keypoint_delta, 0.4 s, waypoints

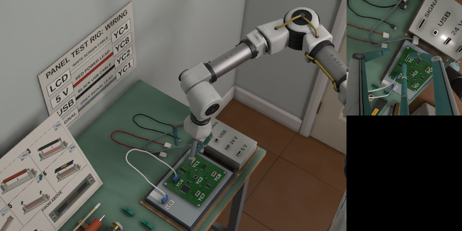R 59 1359 951, -11 99 9, 80 14 -59, 50, tips 0 -51 199, 19 11 200, -18 10 200. Base. Camera 1437, 0 78 63, 100 0 0

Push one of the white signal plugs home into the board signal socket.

R500500501506501493495499504t500500500i496498500m505497500 B500500500
